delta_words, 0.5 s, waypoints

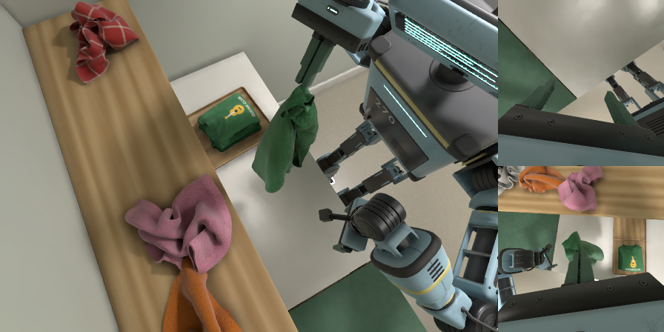R 95 381 297, -31 86 -40, -73 5 68, 2. L 253 744 97, 0 100 2, 40 -2 92, 94. Base. Camera 1044, 0 94 35, 100 0 0

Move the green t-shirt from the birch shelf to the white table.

R away 1 tipaway 0 close 2 L away 1 B499558508
